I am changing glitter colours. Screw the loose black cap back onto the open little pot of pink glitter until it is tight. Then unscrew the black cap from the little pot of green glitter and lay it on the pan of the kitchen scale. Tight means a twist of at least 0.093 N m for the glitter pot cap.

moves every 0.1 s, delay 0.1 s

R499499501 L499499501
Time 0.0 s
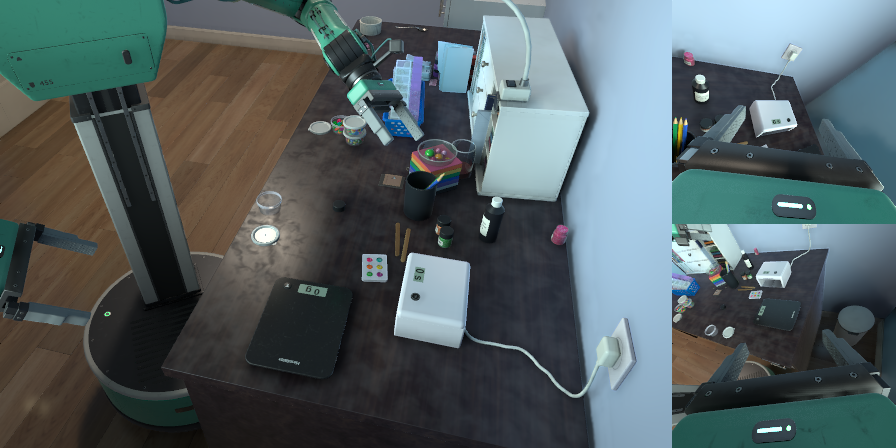C542 R415638372575561525523511403110e294635395 L535639463553548430441462429110e482618592

R499502501 L499502501
R499509501e500509500 L499508501e501510499
R499518501e500518500 L499517501e501519499
R499524500e500524500 L499523500e501524499
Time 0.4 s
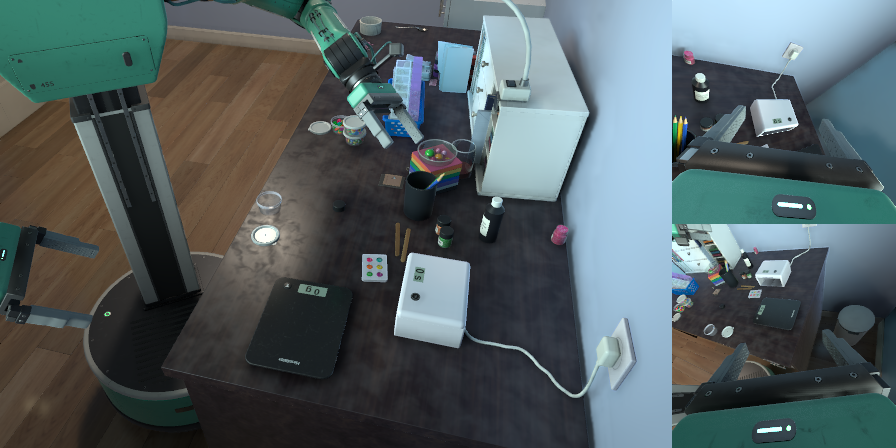C542 R415641372575561525523511403110e294636395 L535642463553548430441462429110e481620591

R499524500e500524501 L499525500e500524499
R499523501e500523501 L499524501e500523499
R499518501e501521499 L499518501e501521500
R499510501e501515498 L499509501e503515500
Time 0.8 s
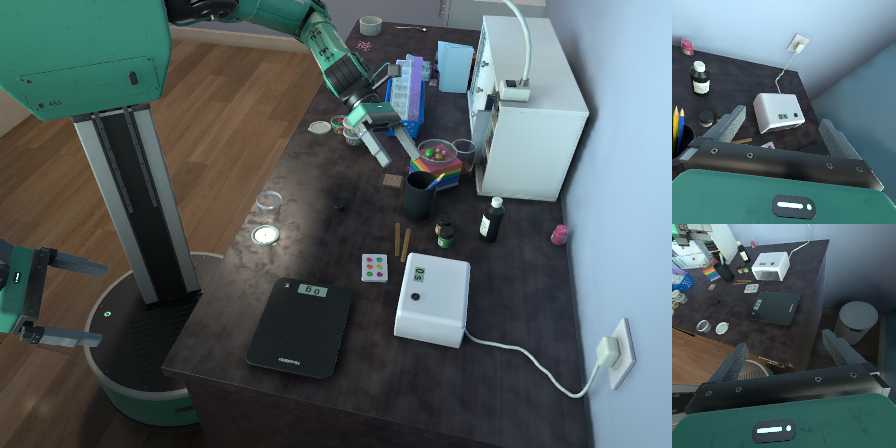C542 R415651372575561525523511403110e294646395 L535652463553548430441462429110e481630591

Le503507499
hold
hold
hold
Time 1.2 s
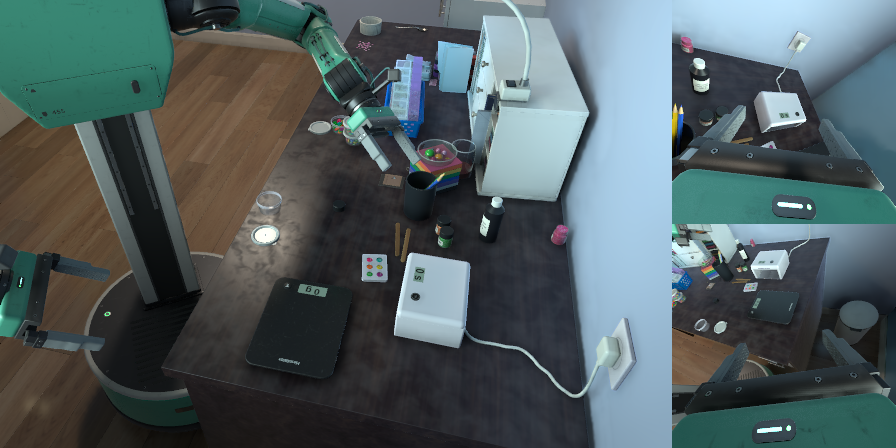C542 R415652372575561525523511403110e294650394 L535654463553548430441462429110e482634591

L500500501500499500460
L507501501500496500460
L516502502500492500460
L531504504500485500472
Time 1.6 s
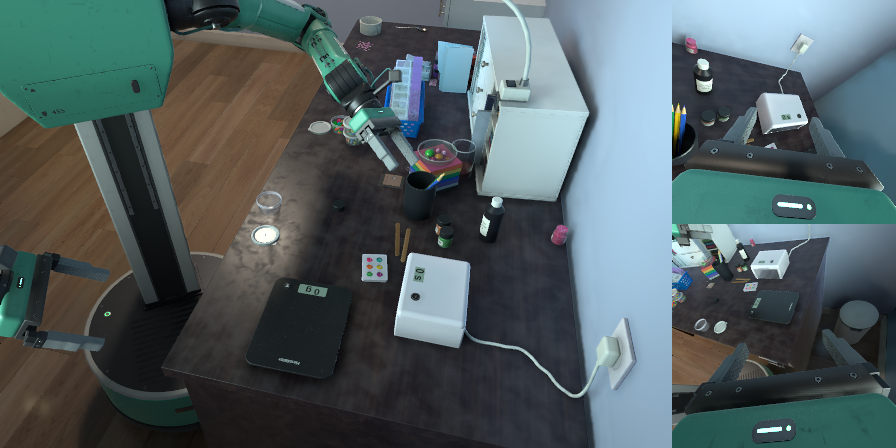C542 R415652372575561525523511403110e294650395 L537654463555548432444462427069e482635591

L546506507500477500500
L556508508500472500500e509540459
L561509509500470501500e514537453
L562510509501472503500e523525453
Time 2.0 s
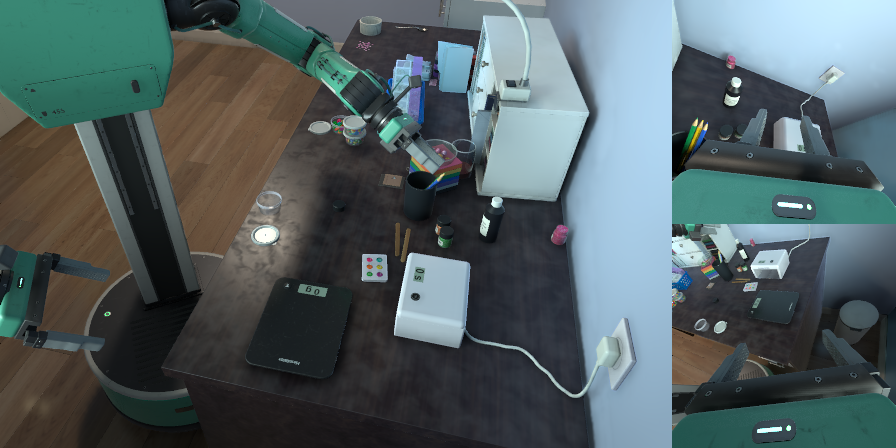C542 R415653372575561525523511403110e294650395 L557657466574549454471462412050e484647579

L560510508502477505500e530510458
L560511507504485508500e535496466
L559513506506492511500e538484474
L557517505508499511500e539475480
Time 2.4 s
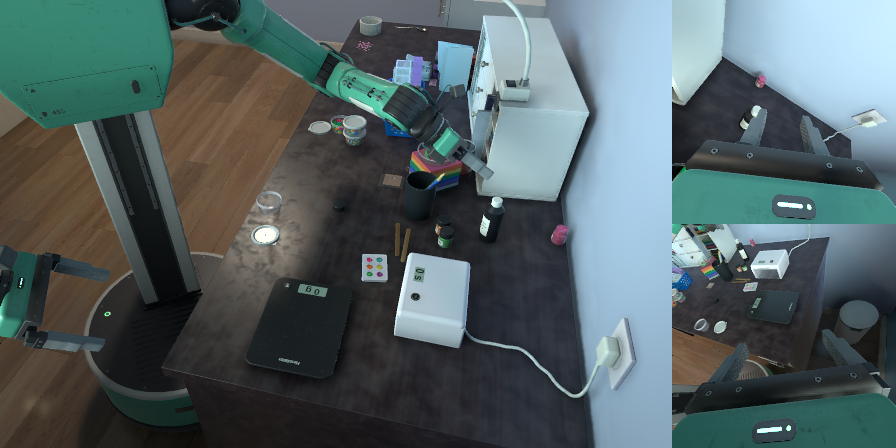C542 R415653372575561525523511403110e294650395 L582663469579557479500465406050e495653563

L554521504510505511500e538469483
L551527503513510511500e536467482
L549532503515513510500e535468478
L547535504515514509500e531473472
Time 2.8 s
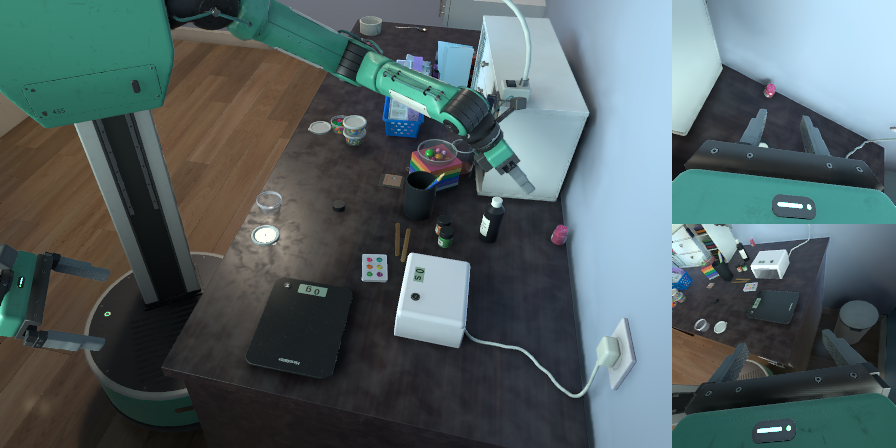C542 R415652372575561525523511403110e294650395 L605673470567572483497480402050e511641555

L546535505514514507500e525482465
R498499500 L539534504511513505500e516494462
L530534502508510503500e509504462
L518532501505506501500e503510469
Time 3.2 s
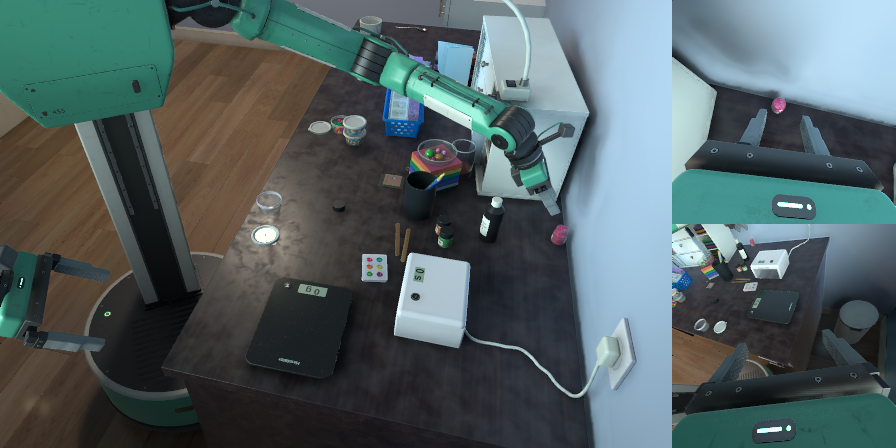C542 R415653371575561525523511403110e294650395 L623688472557581486480497402050e521634542

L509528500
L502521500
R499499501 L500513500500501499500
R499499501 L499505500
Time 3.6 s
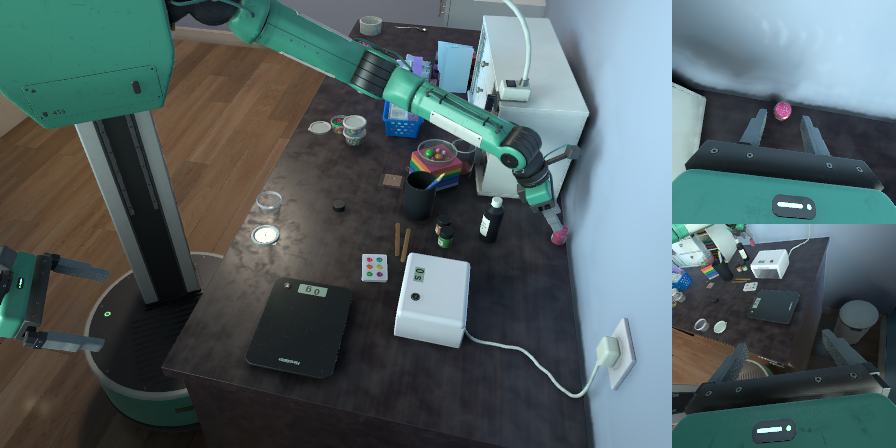C542 R415653371575561525523511403110e294650395 L627699472556582487477500403050e522637533

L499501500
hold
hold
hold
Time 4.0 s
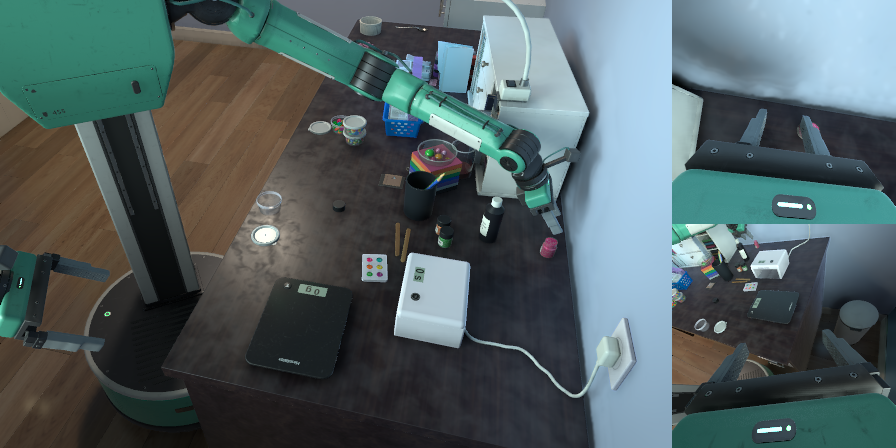C542 R415653372575561525523511403110e294650395 L628701472556582486476500403050e521638532

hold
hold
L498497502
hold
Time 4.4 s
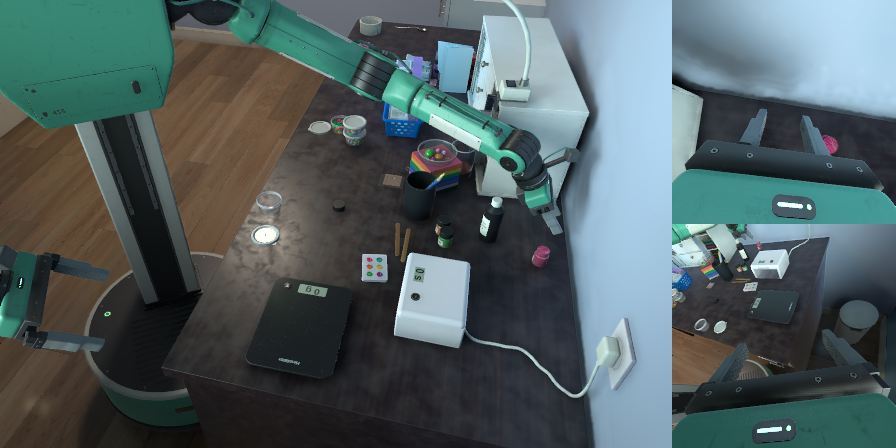C542 R415653372575561525523511403110e294650395 L628701472556582486476500403050e521638532

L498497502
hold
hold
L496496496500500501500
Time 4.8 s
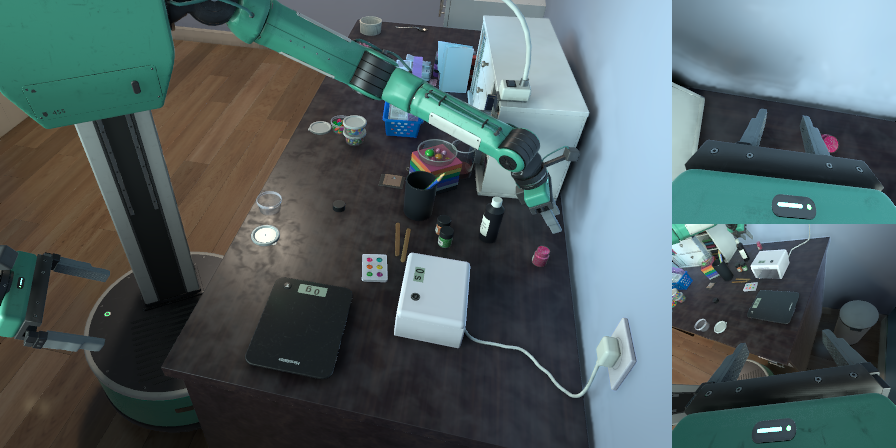C542 R415653372575561525523511403110e294650395 L627700472556582487476500403050e521638533

L492493490500499503500
L486490482501499505500
L481489476502499507500
L478493472502498508500
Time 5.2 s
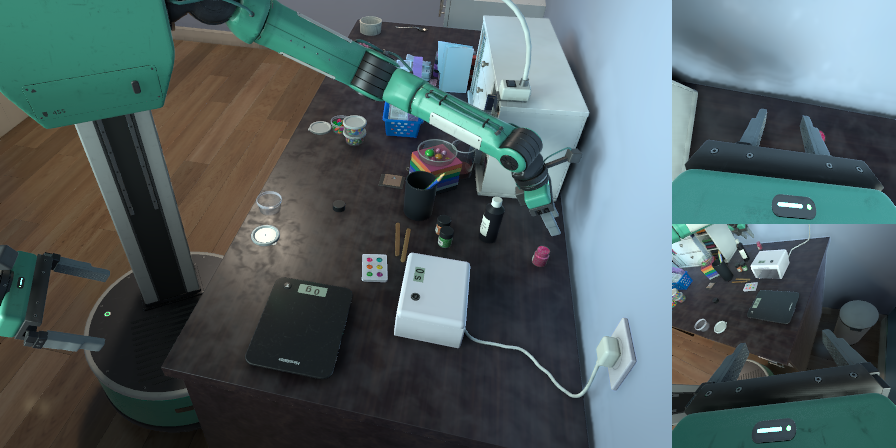C542 R415653372575561525523511403110e294650395 L624698467552585488477500403050e522638531

L479498471501498507500
L483506476501499506500
L488512483501499504500
L494519491
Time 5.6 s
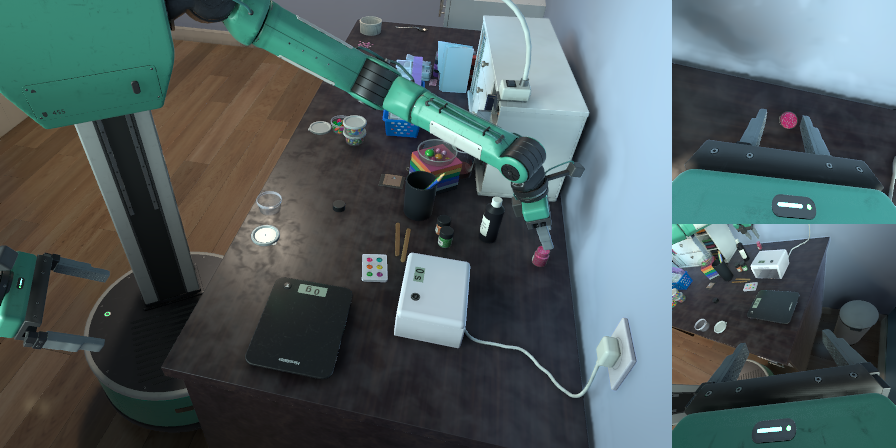C542 R415653371575561525523511403110e294650395 L616699456543590491480500402050e522639523

L499522497
L502521500
L502518500
L501512500
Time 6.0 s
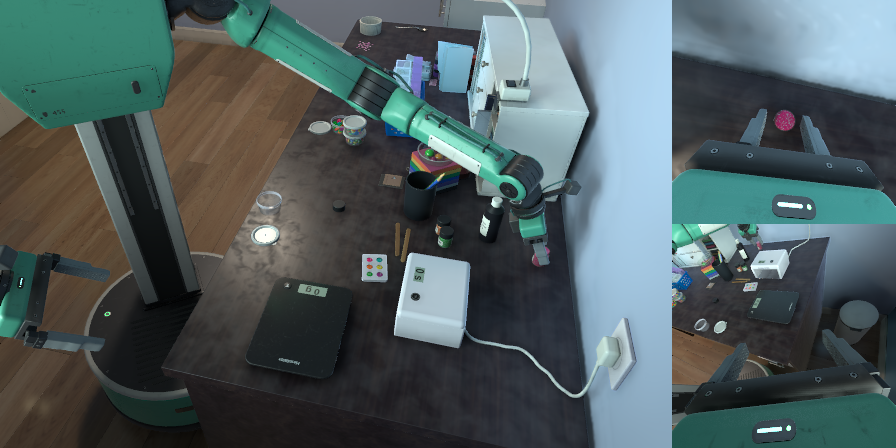C542 R415653372575561525523511403110e294650395 L616708454543590491480500402050e521641517

L500507500
hold
hold
hold
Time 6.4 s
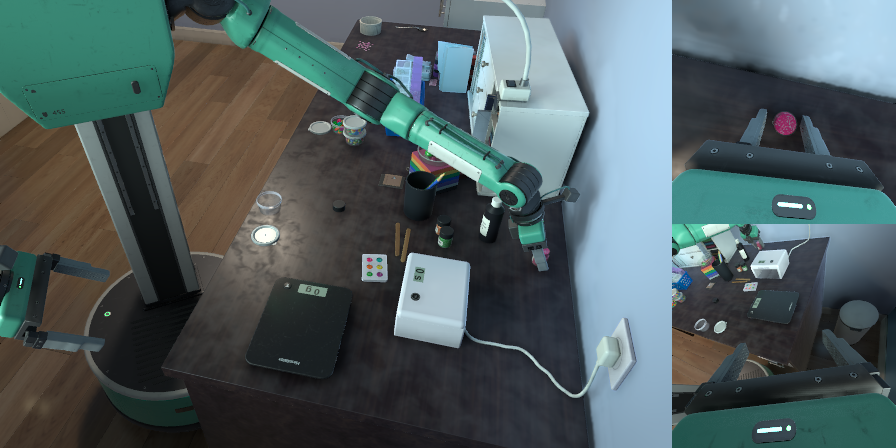C542 R415653372575561525523511403110e294650395 L617711454543590491480500402050e520642514

L499498501500500500460
L499498501500500500460
L499498501500500500460
L498498501500500500490
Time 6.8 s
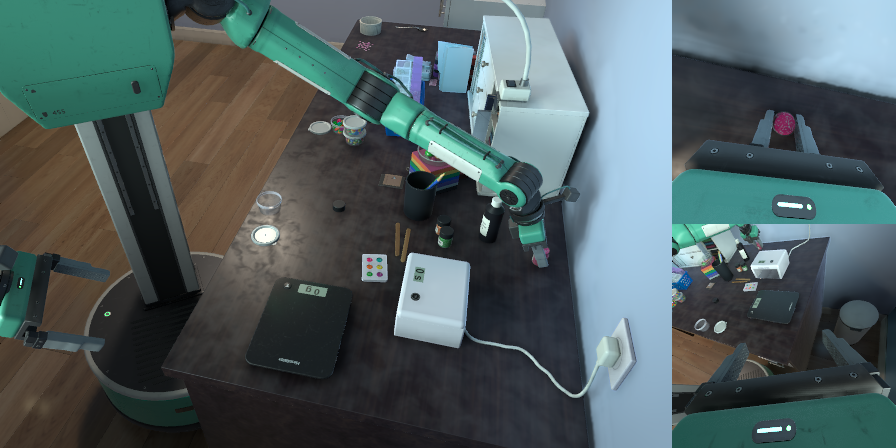C542 R415653372575561525523511403110e294650395 L617711454543590491480500402030e520642514

L498498500500500500490
L499498500500500500490
hold
hold
hold
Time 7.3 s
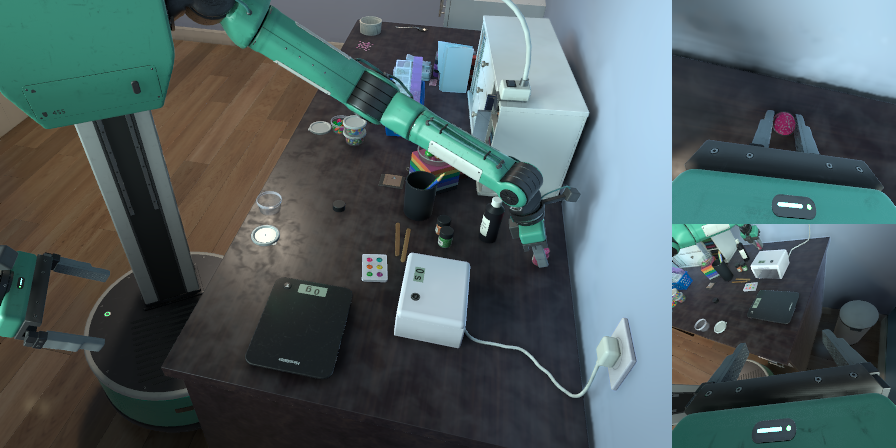C542 R415653372575561525523511403110e294650395 L617711454543590491480500402030e520642513

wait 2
L498494501
L498488501
L499479501
L497472501
L490467499499501500500
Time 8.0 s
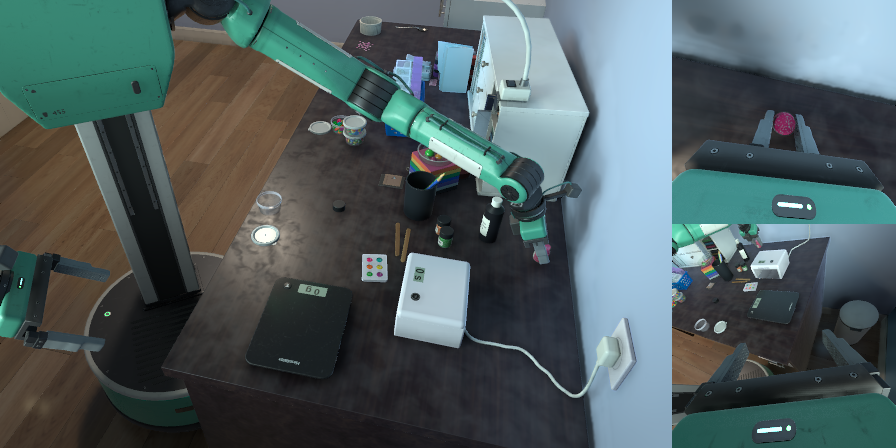C542 R415653372575561525523511403110e294650395 L617707454543590491480500402030e521641516

L481467496499503500500e501497520
L468469493500506500500e498499525
L455474490500508500500
L446479488500509500500
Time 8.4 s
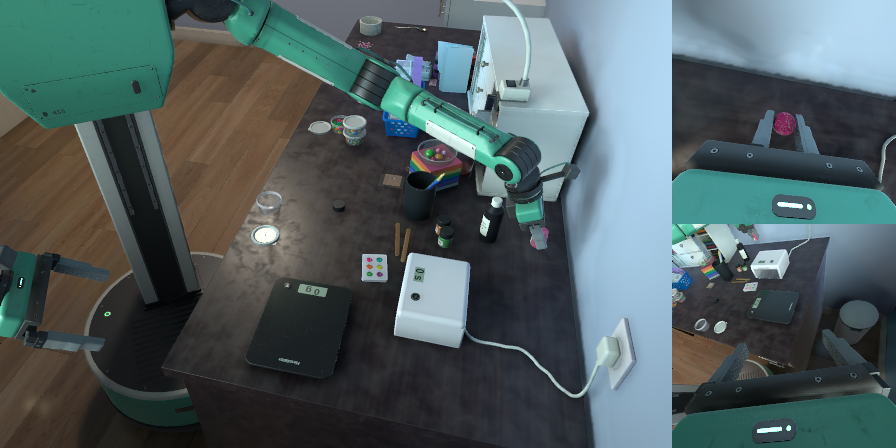C542 R415653372575561525523511403110e294650395 L610694452542590489476500403030e521639525

L441483487500510501500
L438488487500511501500e494501522
L436492487500511501500e493504518
L435495488500510500500e493505515
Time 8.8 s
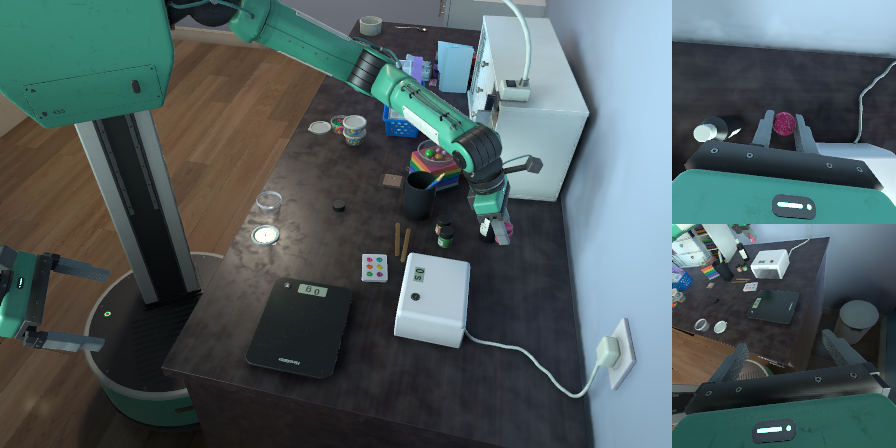C542 R415653372575561525523511403110e294650395 L587687446541590483462500407030e520638538

L436496488500510500500e493505511
L436497488500511501500e493506508
L436497488500511501500e494507504
L435497488500510500500e494509501
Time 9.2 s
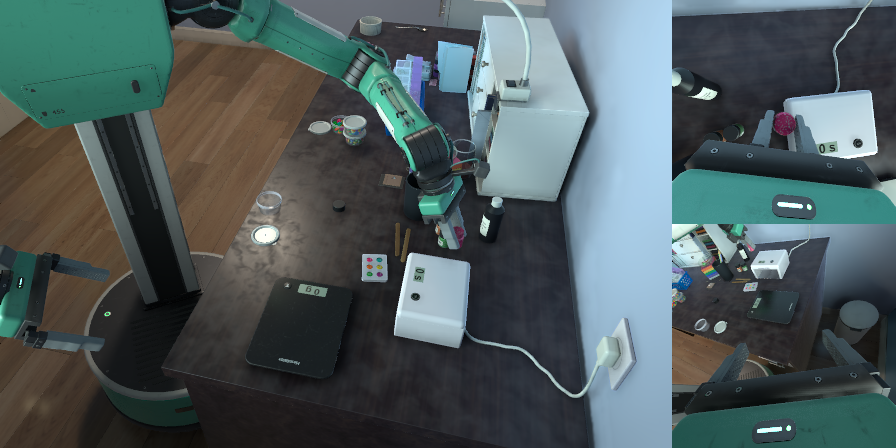C542 R415652372575561525523511403110e294650395 L563686442538590478451500413030e517640544

R499500501500500500460 L436498488500510500500e493511497
R500504504500500499460 L436499488500510500500e492513494
R502510509500500498460 L436502488500511500500e491516491
R506520517499499497480 L437505488500511501500e489520488
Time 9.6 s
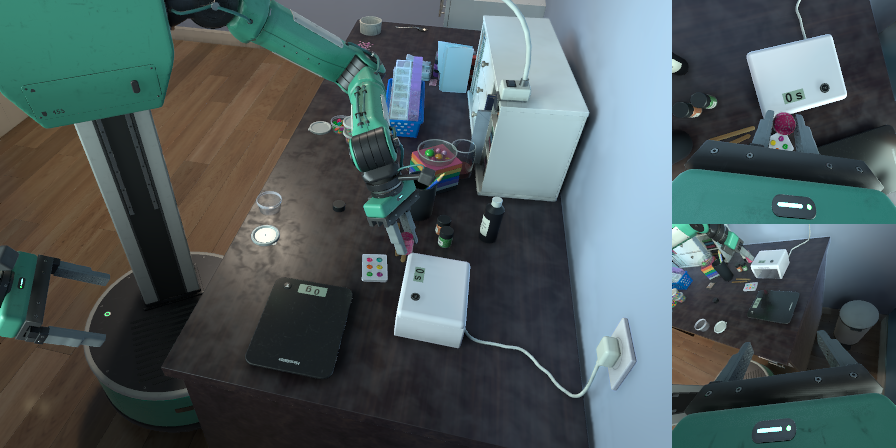C542 R415653372576560525523511403085e294650395 L534685436534590472437500422030e514644544

R509528523499499496500 L437508488500510501500e487522486
R511535528499499494500 L437510488500510500500e485523484
R512539531499499494500 L438512488500511500500e483525482
R513541533499499494500 L438513488500511500500e480526481
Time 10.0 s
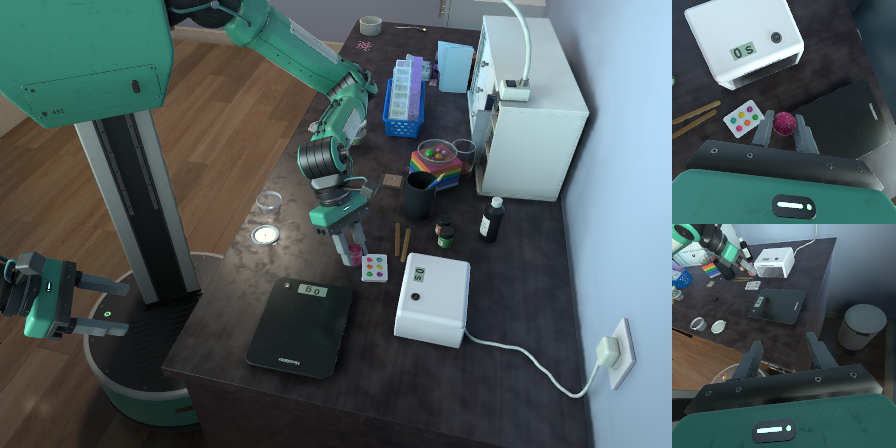C542 R419664381579556526525509404065e293657402 L508689430530590468426500433030e508652538

R513540533499499494500 L438513487499510500500e478525480
R513541533499499494500 L438513488500510501500e477524479
R513540533499499494500 L438513488500510501500e476524478
R513540532499499494500 L438513488500510500500e474524477
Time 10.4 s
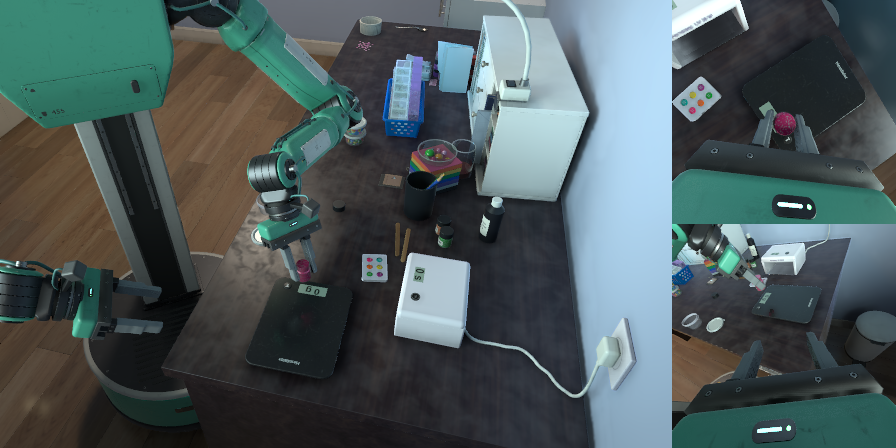C542 R425682395583549526527505404065e294667414 L482694425524590464417500445030e500663530

R513540532499499494500 L440513488500510500500e473522478
R511537529499499494500 L447515490500509500500e475518482
R510532526499499495500 L457517492500507500500e479514487
R508524520499500496500 L471519495500505501500e485509493
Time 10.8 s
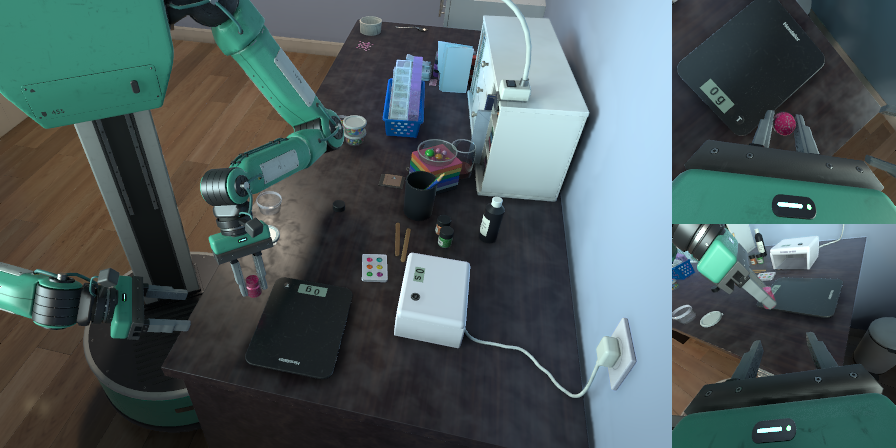C542 R430698407586542527529502404065e296674426 L458701419519590461410501457030e489672521

R505515513 L484518497500503501500e491505499
R502507506500500499500 L493515500
L498510500
hold
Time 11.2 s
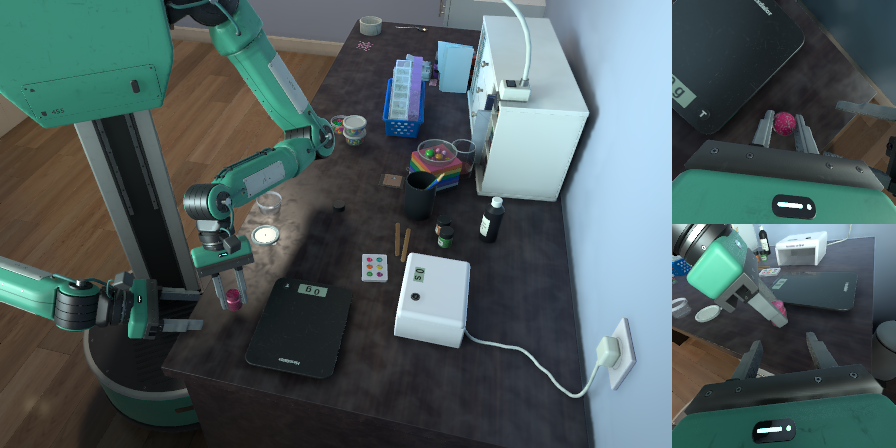C542 R433706413588539527529500404065e298677432 L449708417517590460408500462030e484675520

hold
hold
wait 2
R499498501 L500500501
hold
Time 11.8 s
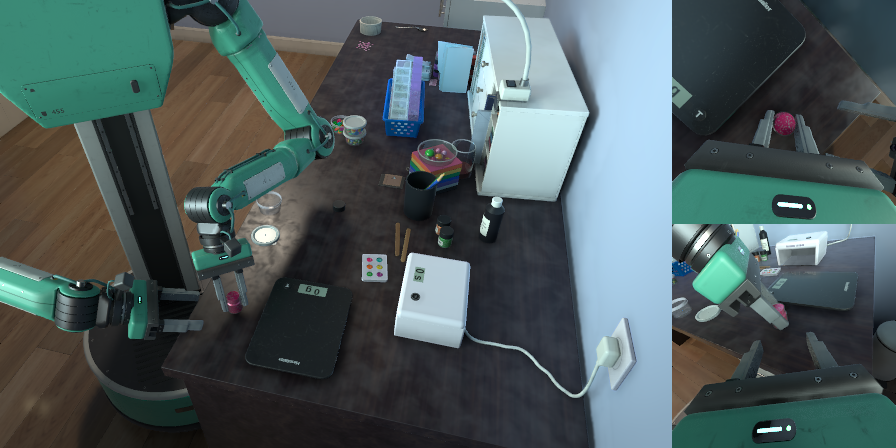C542 R433706413588539527530500404065e298677432 L449709417517590460408500462030e484675520

hold
hold
L500501500
L500502500
L500503501
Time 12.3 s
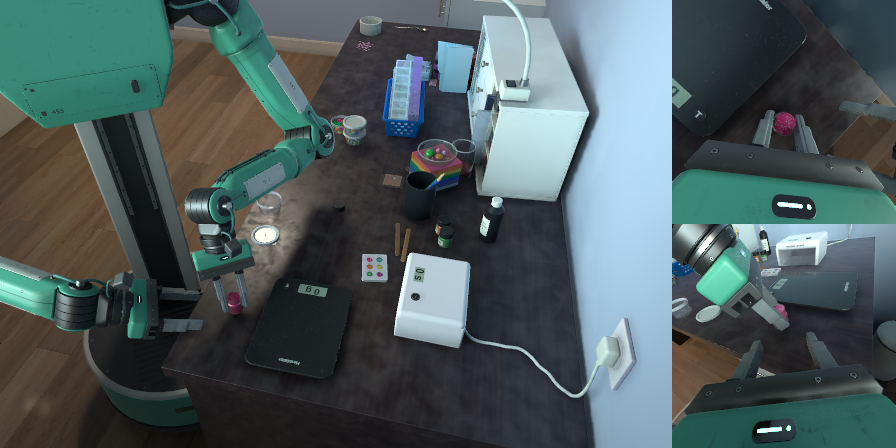C542 R432706413588539527530500404065e298677432 L450710417517590460408500462030e484675520

L499504501
L499504501
L499504500
L499505501
